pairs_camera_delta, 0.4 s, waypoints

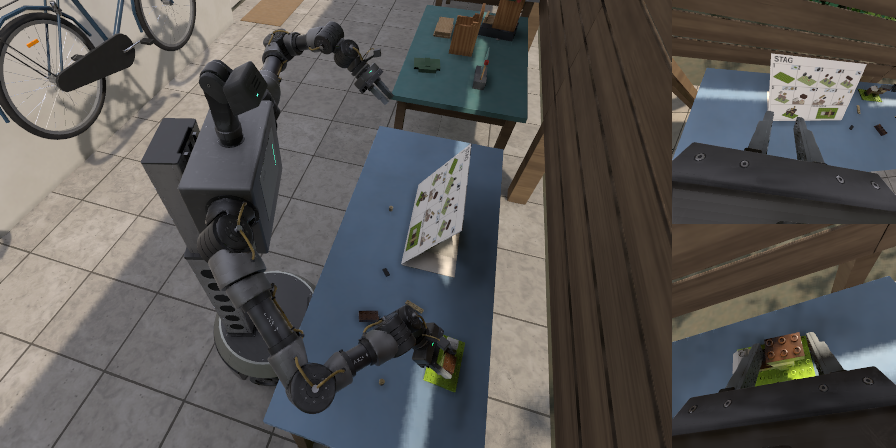R 317 390 1053, 69 63 35, -38 73 -57, 62. L 185 -454 1350, 71 67 20, -49 69 -54, 30. Base. Camera 1170, 0 -62 -79

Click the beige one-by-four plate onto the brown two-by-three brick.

R: position x=+0 y=-22 z=-20 rotation rx=+0.0 ry=-3.6 rz=-4.4 grip=+3 | L: position x=+1 y=+0 z=+0 | base forward=+0 left=+0 turn_left=+0.0
